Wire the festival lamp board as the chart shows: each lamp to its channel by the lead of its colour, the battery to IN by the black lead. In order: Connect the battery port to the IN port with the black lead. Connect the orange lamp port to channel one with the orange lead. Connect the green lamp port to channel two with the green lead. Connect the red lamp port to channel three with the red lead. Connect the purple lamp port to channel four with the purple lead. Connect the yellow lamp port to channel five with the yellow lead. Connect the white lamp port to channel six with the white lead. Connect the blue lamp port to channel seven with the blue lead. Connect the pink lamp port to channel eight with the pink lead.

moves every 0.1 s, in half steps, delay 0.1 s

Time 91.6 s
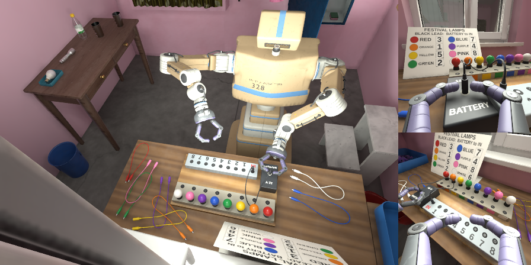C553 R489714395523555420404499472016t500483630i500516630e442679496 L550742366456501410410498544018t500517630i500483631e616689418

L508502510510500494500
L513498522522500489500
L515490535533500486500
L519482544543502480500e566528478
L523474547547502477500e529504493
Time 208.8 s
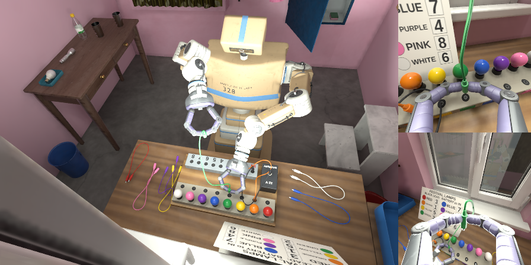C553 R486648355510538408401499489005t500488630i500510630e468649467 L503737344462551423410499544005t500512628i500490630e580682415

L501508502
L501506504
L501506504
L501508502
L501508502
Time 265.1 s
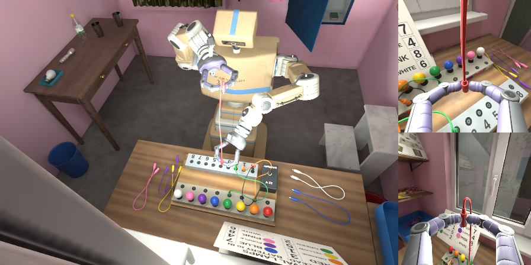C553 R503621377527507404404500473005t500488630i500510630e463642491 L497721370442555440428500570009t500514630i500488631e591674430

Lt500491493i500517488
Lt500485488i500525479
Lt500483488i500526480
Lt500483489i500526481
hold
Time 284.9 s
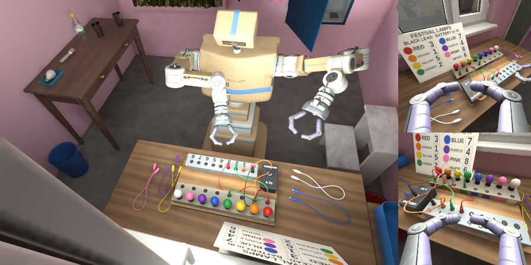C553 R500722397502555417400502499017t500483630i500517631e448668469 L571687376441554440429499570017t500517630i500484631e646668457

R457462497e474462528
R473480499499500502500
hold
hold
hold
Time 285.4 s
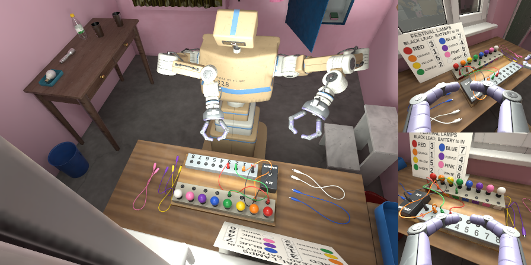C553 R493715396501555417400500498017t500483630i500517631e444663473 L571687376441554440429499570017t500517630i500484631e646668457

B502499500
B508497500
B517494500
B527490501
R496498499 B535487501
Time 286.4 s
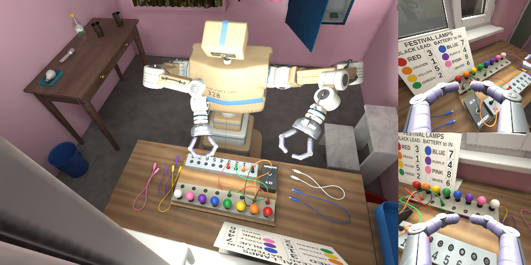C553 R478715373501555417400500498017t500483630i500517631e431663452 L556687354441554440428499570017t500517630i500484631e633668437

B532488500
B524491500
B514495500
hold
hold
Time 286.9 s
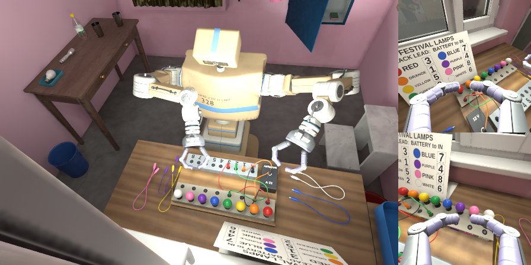C553 R471715362501555417400500498017t500483630i500517631e422663439 L549687343441554440428499570017t500517630i500484631e624668425

hold
hold
hold
hold
hold
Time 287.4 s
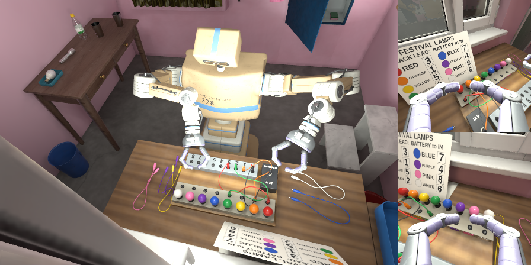C553 R471715362501555417400500498017t500483630i500517631e422663439 L549687343441554440428499570017t500517630i500484631e624668425

R485498508507502498500
R469498515514504495500e480488513
R443502526527508493500e462480525
R422506537538512489500e451486528
R403512546549514488500e443486534
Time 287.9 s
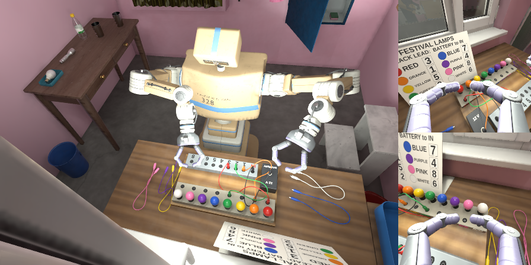C553 R461717367500568427400504504017t500483630i500517631e415660444 L549687343441554440428499570017t500517630i500484631e624668425

R393520550553516487500e450482538
R393532552553518489500e465488530
R397546551555520490500e479496517
R410564549556524492500e500508494
R428576543555526494500e518520472
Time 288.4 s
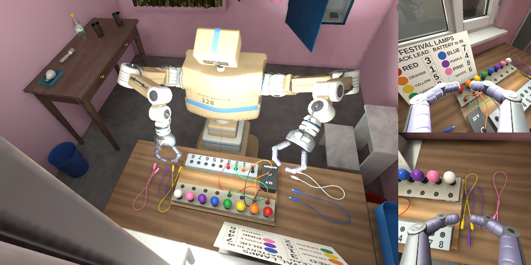C553 R438726379500592460402509520017t500483630i500517631e406658450 L549687343441554440428499570017t500517630i500484631e624668425

R451586537551526497500e532530457
R470586527540522498500e535536454
R483576518527516499500e528538458
R491560510516510500500
R497536505506504500500
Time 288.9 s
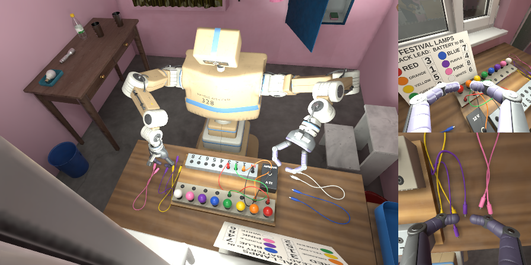C553 R428748386499600496409500541017t500483630i500517631e411666441 L549687343441554440428499570017t500517630i500484631e624668425

R499522504
hold
hold
hold
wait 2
R501512504500496500500
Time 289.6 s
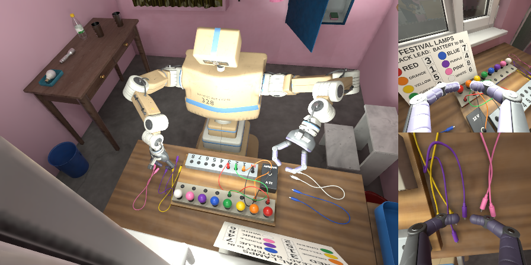C553 R428751387499600497409500541017t500483630i500517631e411668440 L549687343441554440428499570017t500517630i500484631e624668425

R503528505500492500500
R500540506500492500500
R500542506500492500500
R498536506
R497524505
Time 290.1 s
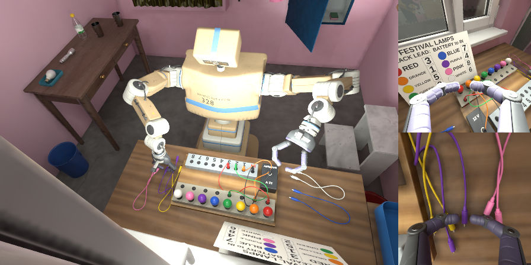C553 R429760387499600497406500535017t500483630i500517631e409672438 L549687343441554440428499570017t500517630i500484631e624668425

R495514505
R495508503498500499500
hold
R497504503i500501501
hold
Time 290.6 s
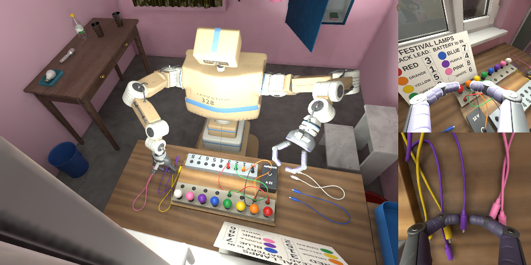C553 R428762387499600496406500535016t500483630i500516630e408674438 L549687343441554440428499570017t500517630i500484631e624668425

hold
hold
hold
Rt500499501
hold
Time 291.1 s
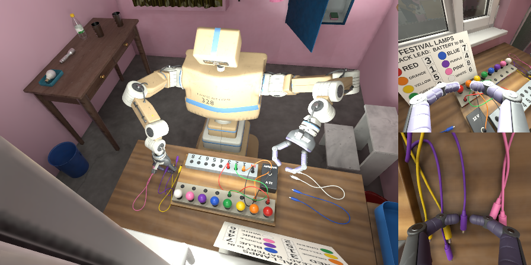C553 R428762387499600496406501535016t500483630i500516630e408674438 L549687343441554440428499570017t500517630i500484631e624668425

hold
R494500507
R492500508502500501500
R492500508
hold
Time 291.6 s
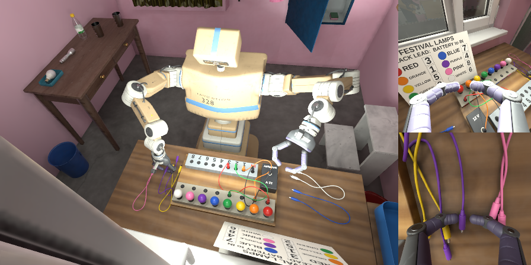C553 R427762388499600497406501535018t500482630i500516631e407674439 L549687343441554440428499570017t500517630i500484631e624668425

Rt500501500
hold
hold
Rt500501500
Ri500501500
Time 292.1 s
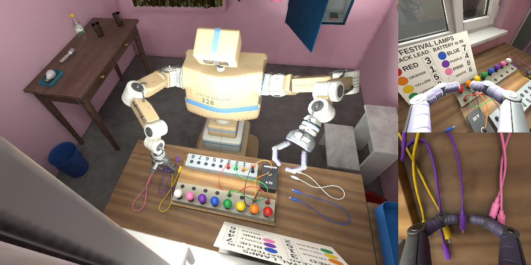C553 R427762388499600497406500535017t500482630i500516631e407674439 L549687343441554440428499570017t500517630i500484631e624668425

Rt500501500
Rt500505500i500495500
Ri500495500
Rt500505500
Rt500504500i500495500
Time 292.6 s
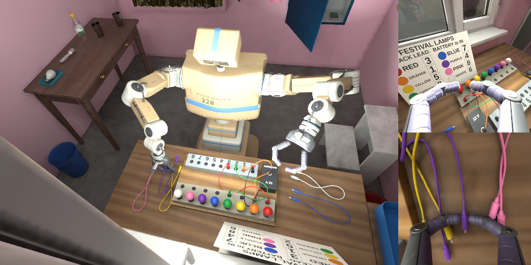C553 R427762388499600497406500535009t500487630i500513631e407674439 L549687343441554440428499570017t500517630i500484631e624668425

Rt500502498i500495497
Rt500508494i500484490
Rt500515488i500475481
Rt500512491i500480486
Rt500509495i500484492
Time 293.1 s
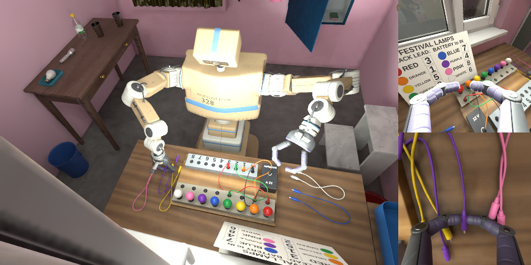C553 R427763388499600497406500535005t500489628i500510629e407674439 L549687343441554440428499570017t500517630i500484631e624668425

Rt500507497i500488495
Ri500488494
hold
hold
R499492504
R499482504
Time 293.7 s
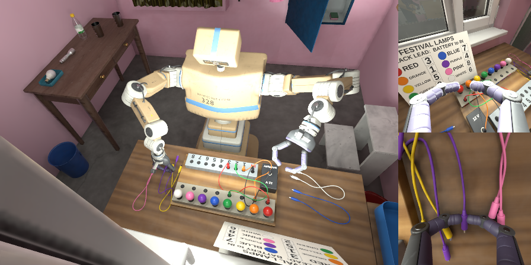C553 R427762388499600497406500535005t500488629i500511630e407674439 L549687343441554440428499570017t500517630i500484631e624668425

R499456502
R499430502
R500398500496498501500
R499380498491496502500t500509495i500486492
R498366491482494504500t500510493i500483489
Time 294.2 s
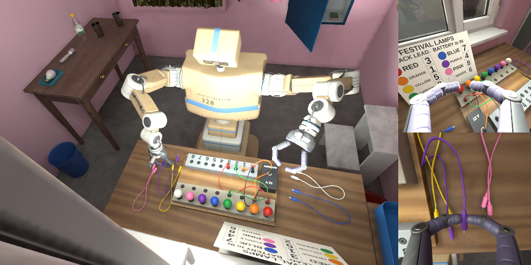C553 R427743387498600494406501534005t500488629i500510630e410663444 L549687343441554440428499570017t500517630i500484631e624668425

R495364486474490505500t500512492i500481487
R494360482465486507500i500482488
R493366480459484508500t500508495i500487492
R495368480454484510500t500507496i500488493
R493364481447484511500
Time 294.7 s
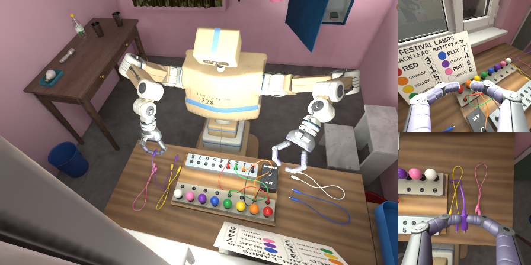C553 R426711382495594467403503523005t500488629i500510630e410650455 L549687343441554440428499570017t500517630i500484631e624668425

R492364483445482510500
R492364485442480509500
R490364489437478510500t500509495i500487492
R491366495437476510500e435520551
R490364497436474508500t500511493i500484490e427540534
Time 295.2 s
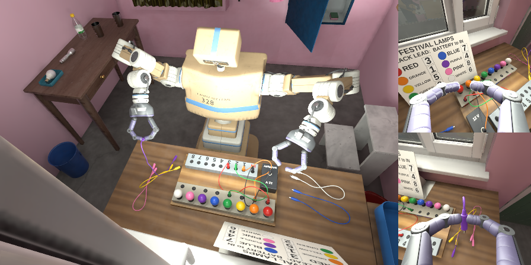C553 R424677377497566425400501505005t500488629i500510630e402644474 L549687343441554440428499570017t500517630i500484631e624668425

R488364499439474504500t500512492i500481488e428550520
R486368498446474500500t500514490i500479485e443546512
R488366497452474495500t500515489i500477482
R490372491457476491500t500517488i500475480
R493388486466478489500
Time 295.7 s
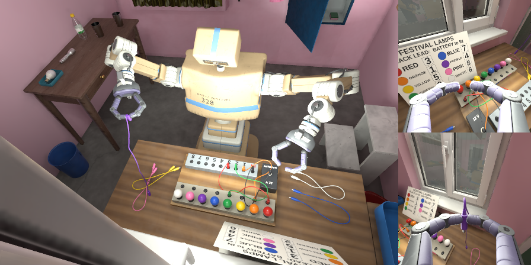C553 R422638375518521404402497481004t500489629i500510630e386654480 L549687343441554440428500570017t500517630i500484631e624668425

R495416486474482489500t500518488i500473480
R499446489484486491500
R499476496491494495500
Rt500514490i500477483
R499498502t500511493i500481488
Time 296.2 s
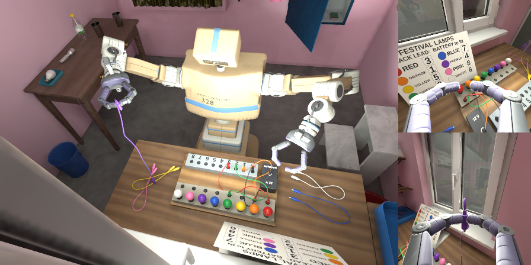C553 R422626372527507404404499472004t500489629i500510630e385656478 L549687343441554440428500570017t500517630i500484631e624668425

Rt500508495i500486492
hold
hold
hold
hold
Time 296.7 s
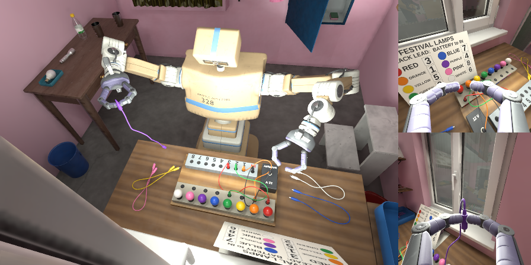C553 R422626372527507404404500472004t500489630i500510631e385656478 L549687343441554440428500570017t500517630i500484631e624668425

hold
hold
hold
hold
hold
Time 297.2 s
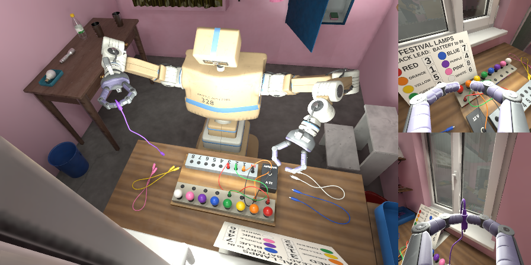C553 R422626372527507404404500472004t500489630i500510631e385656478 L549687343441554440428500570017t500517630i500484631e624668425

hold
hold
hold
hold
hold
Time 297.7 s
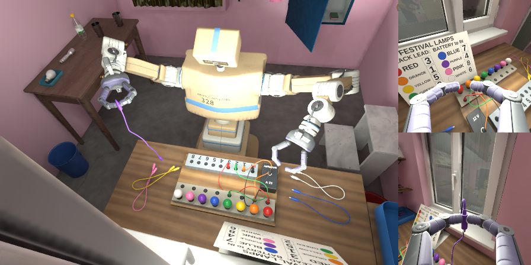C553 R422626372527507404404500472004t500489630i500510631e385656478 L549687343441554440428500570017t500517630i500484631e624668425

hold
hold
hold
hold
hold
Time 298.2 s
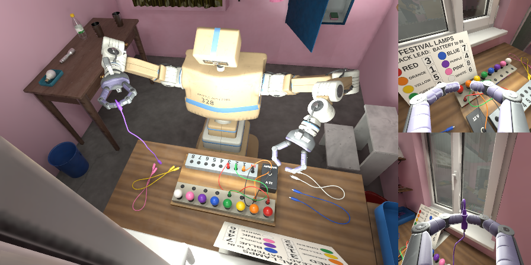C553 R422626372527507404404500472004t500489630i500510631e385656478 L549687343441554440428500570017t500517630i500484631e624668425

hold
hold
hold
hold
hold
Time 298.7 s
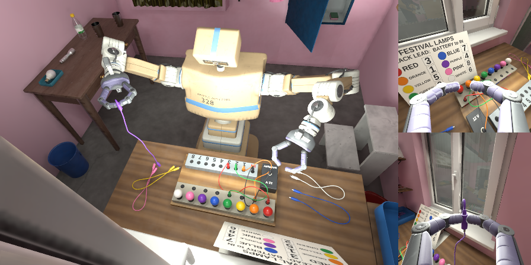C553 R422626372527507404404500472004t500489630i500510631e385656478 L549687343441554440428500570017t500517630i500484631e624668425

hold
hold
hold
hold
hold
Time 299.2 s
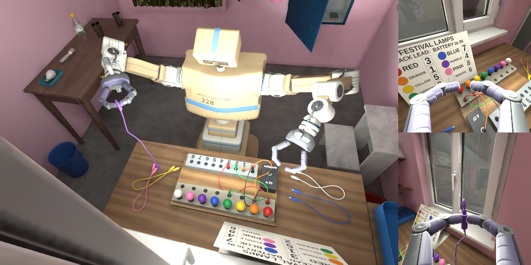C553 R422626372527507404404500472004t500489630i500510631e385656478 L549687343441554440428500570017t500517630i500484631e624668425

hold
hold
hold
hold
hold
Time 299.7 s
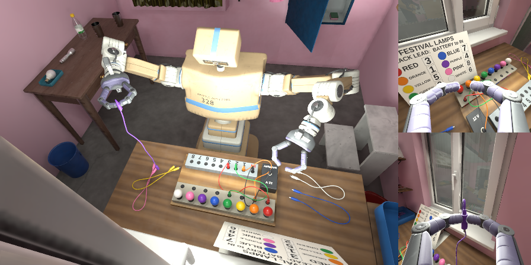C553 R422626372527507404404500472004t500489630i500510631e385656478 L549687343441554440428500570017t500517630i500484631e624668425

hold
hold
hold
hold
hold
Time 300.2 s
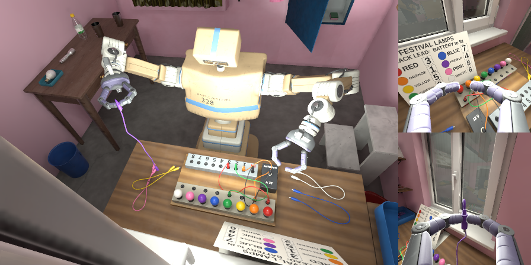C553 R422626372527507404404500472004t500489630i500510631e385656478 L549687343441554440428500570017t500517630i500484631e624668425

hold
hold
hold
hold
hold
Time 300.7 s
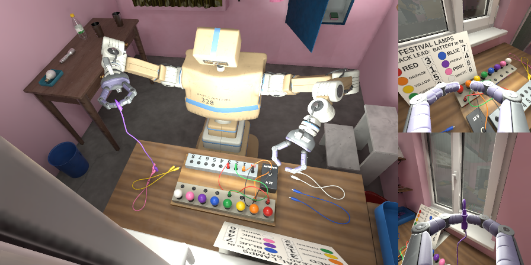C553 R422626372527507404404500472004t500489630i500510631e385656478 L549687343441554440428500570017t500517630i500484631e624668425

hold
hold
R513496499 Lt500497500i500502500
R531494494 Lt500495500i500505500
R560490483 Lt500495500
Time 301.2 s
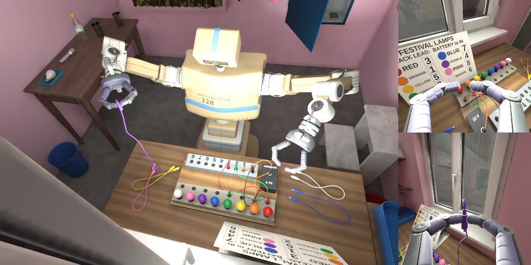C553 R424625371527507404404500472004t500489630i500510631e386655477 L548687343441554440428500570013t500515630i500485631e624668425

R583486475 Lt500496500i500505500
R603484470 Lt500497500i500505500
R614482468 Lt500497500i500505500
R610482469501500498500 Lt500496500i500505500
R594484473t500510494i500483489 L497498503t500496500i500505500
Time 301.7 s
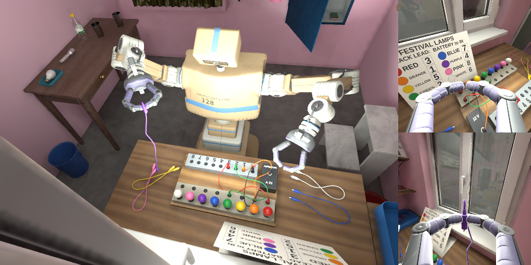C553 R449622363528508404404500472004t500489630i500510631e402647467 L549687343441554440428500570000t500509630i500493631e624668425

R569488481t500509494i500484489 L488498507t500496500
R542492490498500499500t500510494i500483489 L476502514500498500500t500499499i500504498
R517494498t500508495i500486491 L448506525500494500500t500498498i500504497
R504496501 L420512537500492500500t500498498i500505497
L396518547500490500500
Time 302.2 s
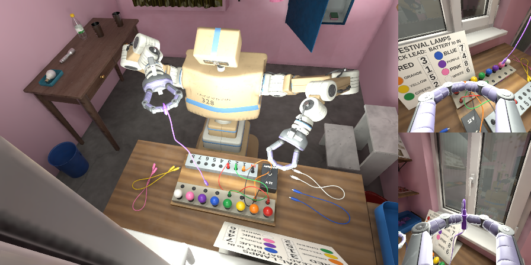C553 R460621359528507404404501472004t500489630i500510631e411644463 L539689347443554438426499567000t500508630i500495631e621666423

L382524555500488500500i500504498e428450475
L377522558500488500500e407440475
L375522558498488499500e388438478
L375524558500488500500e370442482
L379522557500488500500t500498499i500503498
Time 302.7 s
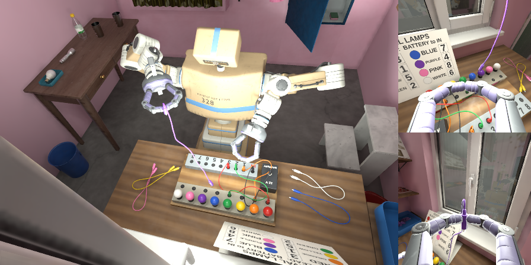C553 R460621359528507404404501472004t500489630i500510631e411645463 L509696360451554432419500559000t500508630i500495631e596651418

L374522560500488500500
L377524558500488500500t500499499
L389522553500490500500
L400518548500490500500
L426514536e403502528
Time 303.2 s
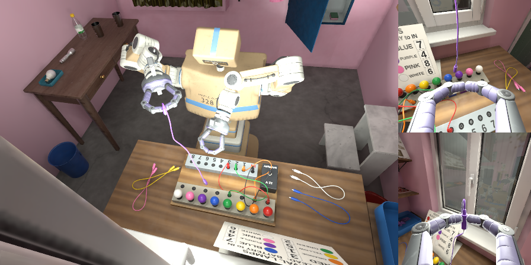C553 R460621359528507404404501472004t500489630i500510631e411644463 L482701373458555428414500551000t500508630i500495630e565645420

L456508524498496501500
L482502512
hold
L502496501
hold
